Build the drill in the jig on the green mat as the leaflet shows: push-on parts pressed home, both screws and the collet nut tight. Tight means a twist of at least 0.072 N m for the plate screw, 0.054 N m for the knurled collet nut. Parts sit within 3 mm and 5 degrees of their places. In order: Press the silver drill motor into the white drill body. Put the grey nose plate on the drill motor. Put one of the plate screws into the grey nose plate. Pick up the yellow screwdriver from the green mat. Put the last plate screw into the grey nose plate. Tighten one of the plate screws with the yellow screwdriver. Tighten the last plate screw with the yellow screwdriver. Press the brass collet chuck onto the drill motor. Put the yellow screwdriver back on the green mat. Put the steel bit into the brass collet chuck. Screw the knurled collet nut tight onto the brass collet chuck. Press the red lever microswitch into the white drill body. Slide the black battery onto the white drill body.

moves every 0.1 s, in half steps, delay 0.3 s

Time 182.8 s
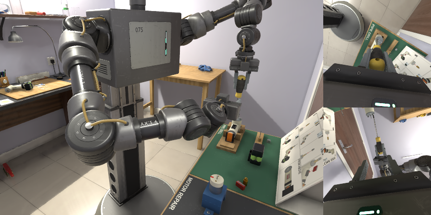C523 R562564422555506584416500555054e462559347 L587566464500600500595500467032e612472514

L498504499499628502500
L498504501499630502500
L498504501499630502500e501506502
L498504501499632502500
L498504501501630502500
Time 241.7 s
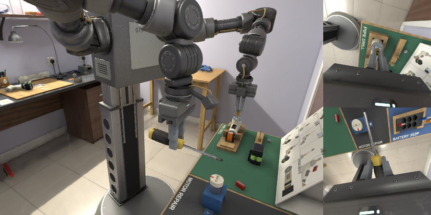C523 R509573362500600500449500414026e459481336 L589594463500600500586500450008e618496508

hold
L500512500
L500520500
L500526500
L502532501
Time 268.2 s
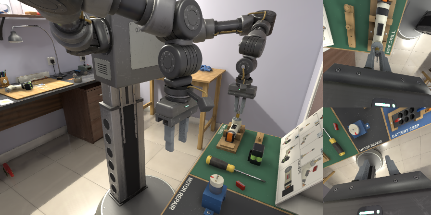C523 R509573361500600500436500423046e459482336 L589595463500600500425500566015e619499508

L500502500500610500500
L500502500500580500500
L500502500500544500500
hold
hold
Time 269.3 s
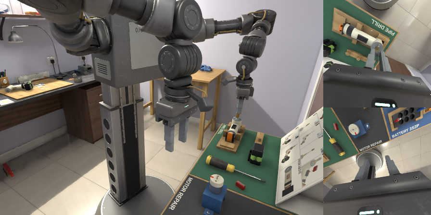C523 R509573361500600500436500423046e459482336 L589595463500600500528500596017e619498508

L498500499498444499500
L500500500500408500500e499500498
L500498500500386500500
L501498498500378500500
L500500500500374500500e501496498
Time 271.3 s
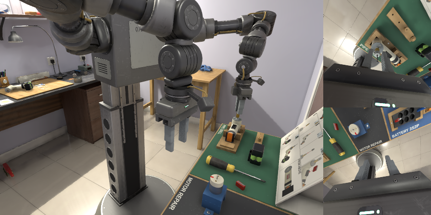C523 R509573361500600500436500423046e459482336 L589595463500600500496500400025e619499508

L500498500500374500500e501494498
L500500500500374500500
L500500500500374500500
L500500500499380502500
L500500500499390502500e499498502
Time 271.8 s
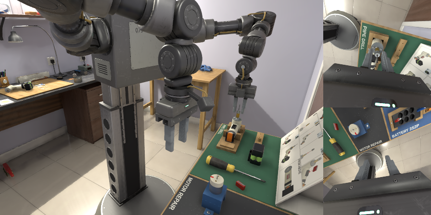C523 R509573361500600500436500423046e458482336 L589595463500600500592500461025e619500508

L500500500500420500475
L500500500500458500500
hold
hold
hold
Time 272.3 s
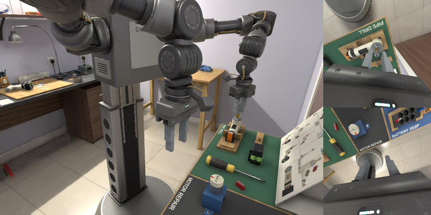C523 R509573361500600500436500423046e459482336 L589595463500600500589500545023e619499508

hold
L500500500500522500500
L500500500500558500500
L500500500500592500500
L500500500500612500500
L500500500500622500500e499496498
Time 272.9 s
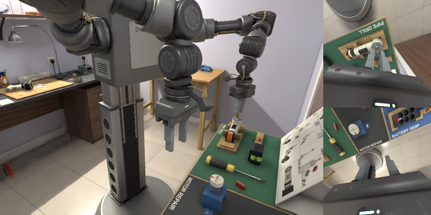C523 R509573361500600500436500423046e459482336 L589595463500600500592500539015e619500508

L500500500500626500500
L500500500500626500500
L500500500500626500500e500500500
L500500500498626499500
L498500499498626499500e499496498
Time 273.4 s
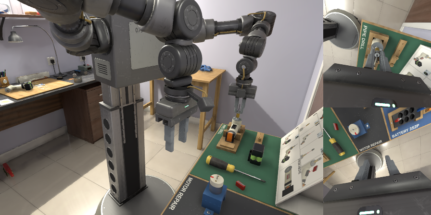C523 R509573361500600500436500423046e459482336 L589595463500600500588500453015e619500508

L500500500501626498500
L500500500501628498500
L500500500500628500500e500496500
L499502502500628500500
L499502502500626500500
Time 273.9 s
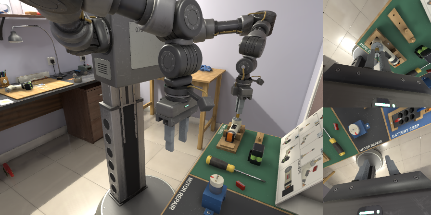C523 R509573361500600500436500423046e459482336 L589595463500600500500500400015e619499508

L499502502500626500500
L500502500500628500500e499496498
L500502500500626500500
L499502502500628500500
L500502500500626500500
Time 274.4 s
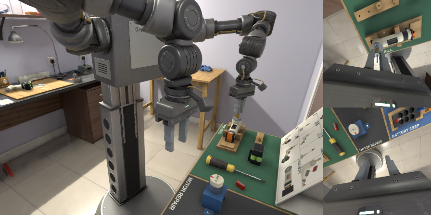C523 R509573361500600500436500423046e459482336 L589595463500600500407500464015e619499508

L500502500500628500500e500500500
L500502500500628500500
L500502500500628500500
L500502500500626500500e501494498
L500502500500622500500
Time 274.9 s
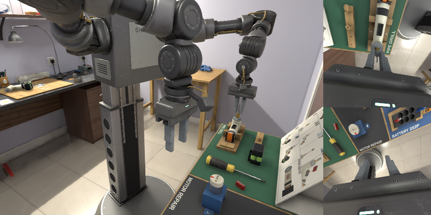C523 R509573361500600500436500423046e459482336 L589595463500600500426500567015e619499508

L500502500500608500500
L500502500500580500500
L500502500500542500500
hold
hold
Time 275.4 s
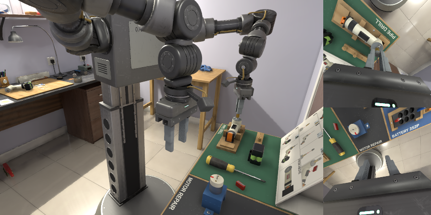C523 R509573361500600500436500423046e459482336 L589595463500600500517500599015e619498507

hold
L500502500500500500510
hold
hold
hold
L500500500500478500500
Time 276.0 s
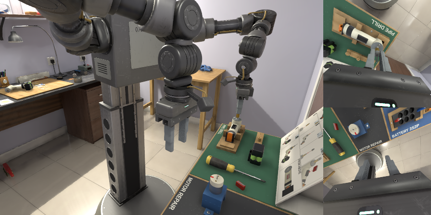C523 R509573361500600500436500423046e459482336 L589595463500600500528500596017e619498507

L500500500500442500500
L500498500500408500500e500496500
L500498500498388499500
L500500500498376499500
L499500502500374500500e499502502
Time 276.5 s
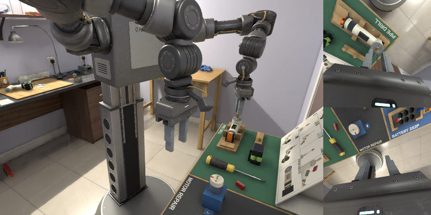C523 R509573361500600500436500423046e459482336 L589596463500600500511500599025e619499507

L499500502499372502500
L498498499500372500500
L498498499500374500500e501498498
L500500500500376500500
L502500501500374500500
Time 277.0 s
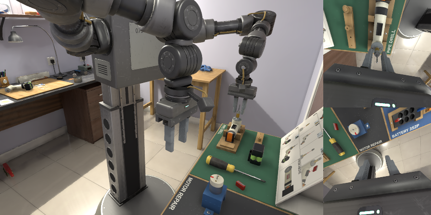C523 R509573361500600500436500423046e458482336 L589596463500600500414500551025e619499508

L500500500500374500500e500502500
L500500500500374500500
L500500500500372500500e500498500
L500500500500374500500
L500500500500374500500
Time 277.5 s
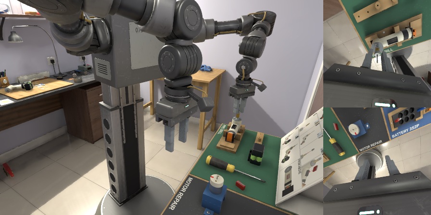C523 R509573361500600500436500423046e459482336 L589595463500600500415500448025e619500508

L500500500500374500500e501496498
L499498502500372500500
L500498500500374500500
L498500501500372500500
L500500500500374500500e500500500
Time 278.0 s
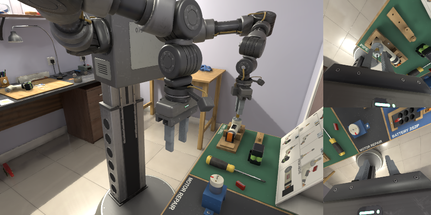C523 R509573361500600500436500423046e458482336 L589595463500600500506500400025e619500508

L500500500500374500500
L500500500500374500500
L498500499500374500500e502500501
L498500499498380499500
L500498500498390499500
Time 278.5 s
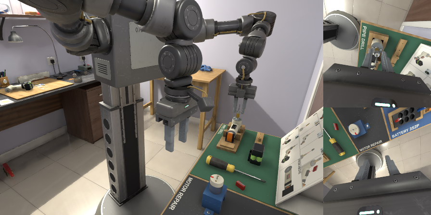C523 R509573361500600500436500423046e459482336 L589595463500600500592500460025e619500508

L500500500499418502475
L500500500499458502500
hold
hold
hold
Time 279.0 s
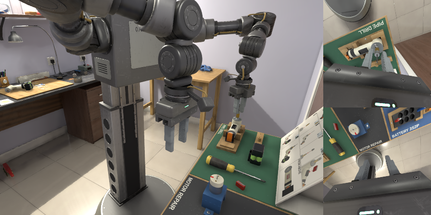C523 R509573361500600500436500423046e459482336 L589595463500600500589500546021e619501509

hold
L500500500500518500500
L500500500500552500500e497492495
L500500500500586500500
L500500500501608498500
L500500500501618498500
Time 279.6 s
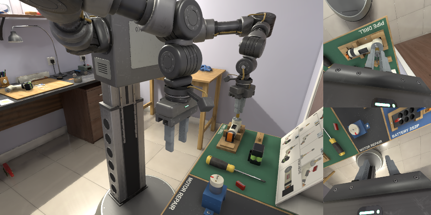C523 R509573361500600500436500423046e459482336 L589595463500600500592500540014e619501509

L500500500500624500500e499496498
L500500500500624500500
L500500500501624498500
L500500500501626498500
L500500500500626500500e500498500
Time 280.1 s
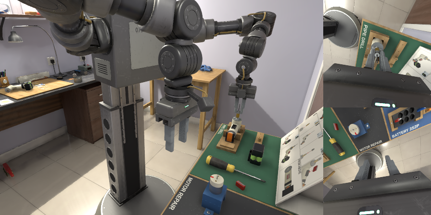C523 R509573361500600500436500423046e459482336 L589595463500600500585500447014e619500508

L500500500500626500500
L500500500500626500500
L500500500500624500500e500498500
L500502500500624500500
L499502502500624500500e500498500
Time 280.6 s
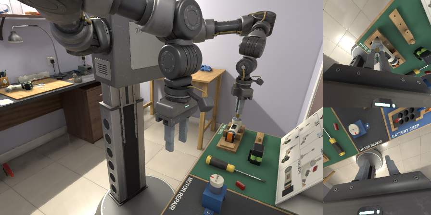C523 R509573361500600500436500423046e458482336 L589595463500600500493500400014e619500508

L499502502500626500500
L500502500498618499500e500494500
L500502500500604500500
L498500499500576500500
L498500499500540500500
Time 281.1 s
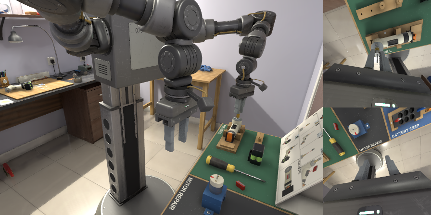C523 R509573361500600500436500423046e458482336 L589595463500600500410500457015e619500508

hold
hold
hold
L498500499500500500513
hold
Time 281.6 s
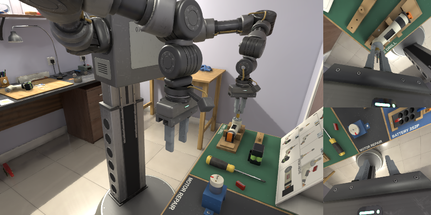C523 R509573361500600500436500423046e459482336 L589596463500600500400500499015e619499508

hold
L500500500
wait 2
L498476493500500500492
L495454482500498500500
L485452454500492500500
L476470426500486500500
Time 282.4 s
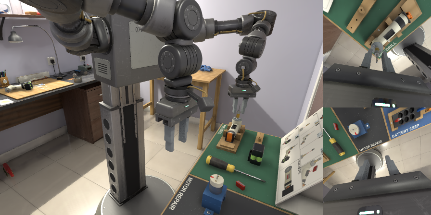C523 R509573361500600500436500423046e459482336 L589596463500600500400500500028e619499508

L471496403500482500500
L471518397500480500500
L471530397500480500500e469518390
L468532398500482500500e465520395
L468532398500482500500e461524400
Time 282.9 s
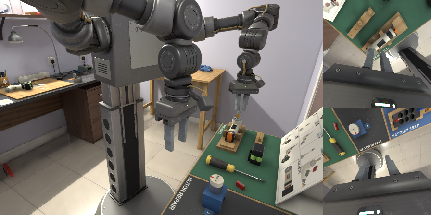C523 R509573361500600500436500423046e459482336 L585588449500600500400500491020e616493495

L468530398498482499500e456528405
L469532395498480499500
L469532396498480499500
L471534397498482499500
L470534399498482499500
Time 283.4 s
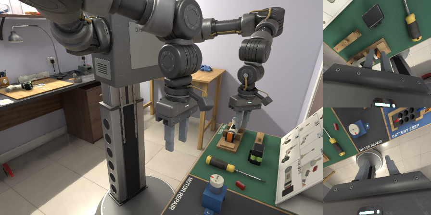C523 R509573361500600500436500423046e459482336 L578596423500600501403500475020e607499468

L469536401500482500500
L469538401500482500500
L472540400498482499500
L473538404498482499500
L478532420499484498500
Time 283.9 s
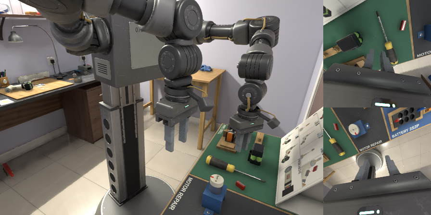C523 R509573361500600500436500423046e459482336 L570604398500600500409500459020e592508447

L483526438499490498500
L491516466498494499500
hold
hold
hold
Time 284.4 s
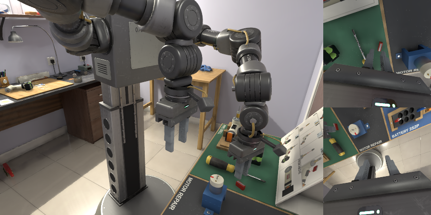C523 R509573361500600500436500423046e459482336 L564613376500600500415500447020e570518431

hold
hold
hold
hold
hold
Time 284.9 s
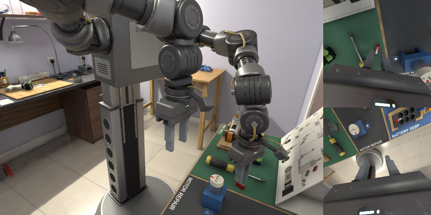C523 R509573361500600500436500423046e459482336 L563614375500600500416500446020e569519430

L502514501
L502526499
L501532498
L501524498
L499516502501500498500
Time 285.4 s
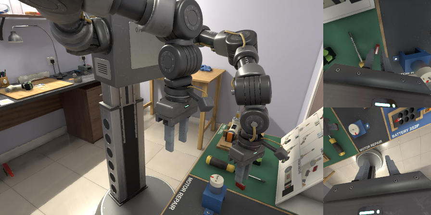C523 R509573361500600500436500423046e459482336 L564614374500600500416500446020e568520430

hold
hold
L500498500500500500480
L500500500
hold
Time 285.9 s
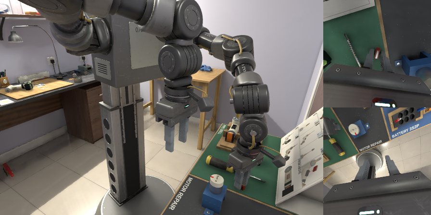C523 R509573361500600500436500423046e459482336 L564620374500600500416500446020e566524430

L500502500
hold
hold
L503478511500506500500
L508454530500512500500
L516438557500522500500
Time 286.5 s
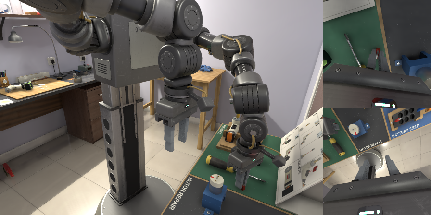C523 R509573361500600500436500423046e459482336 L564620374500600500416500446009e566524430

L521440584501532502500e596434556
L526454602501542502500
L528468613502546501500
L528480615502548501500
L529482618502548501500
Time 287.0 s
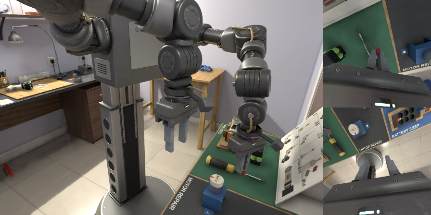C523 R509573361500600500436500423046e459482336 L566610384501600500409500459009e580513437

L529482618502548501500
L529482618502548501500
L529486618502548501500e555470588
L529490618502548501500e550474590
L528494615502548501500e547482594
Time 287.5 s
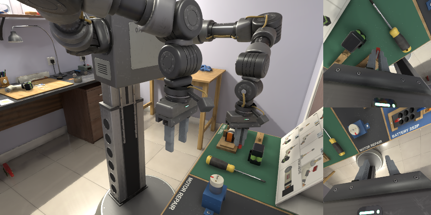C523 R509573361500600500436500423046e458482336 L572604409501600499400500494009e600503457

L527498611502546501500e542490594
L523502595502538501500e533496583
L518504572502530501500e524496566
L511504541
L504502516500506500500
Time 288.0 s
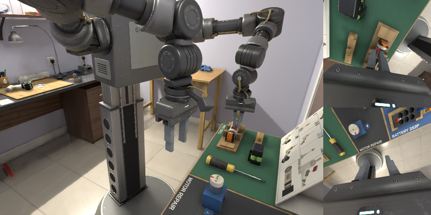C523 R509573361500600500436500423046e459482336 L580601441500600500408500539009e613498480

hold
hold
hold
hold
hold
